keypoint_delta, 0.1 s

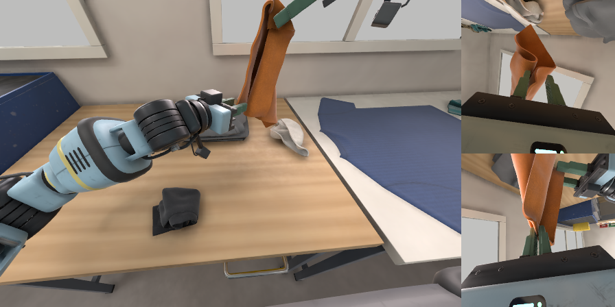R 100 28 394, -67 58 47, -48 14 -87, 5. L 15 200 374, 63 21 75, -77 0 64, 32. Base. Head -6 46. Camera 1214, 0 72 70, 100 0 0

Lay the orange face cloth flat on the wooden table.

R500500500498500496502499504 L504499502500500500500500500 B500500500 E500499
